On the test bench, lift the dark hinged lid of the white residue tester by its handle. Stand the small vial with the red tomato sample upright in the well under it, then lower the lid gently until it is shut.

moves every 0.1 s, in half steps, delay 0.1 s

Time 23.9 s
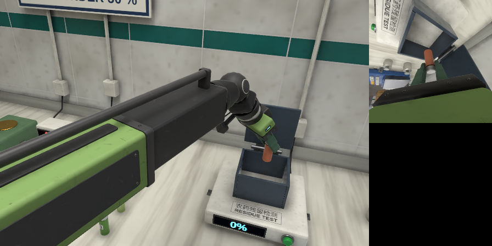C528 R569615428556578529455500589027e517563388

R500504500
R500514500e502514502
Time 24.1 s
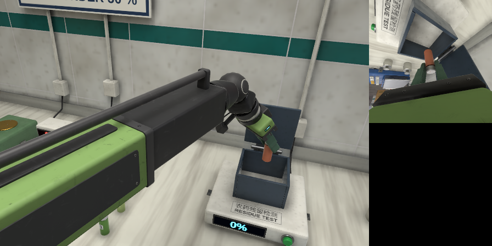C528 R569615428556577529455500589027e517563388

R500532500e502530502
R500550500e504546501
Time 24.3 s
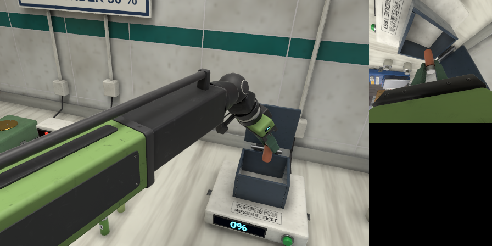C528 R569615428556577529455500589027e517563388

R500564500e507554505
R500572500e509558507
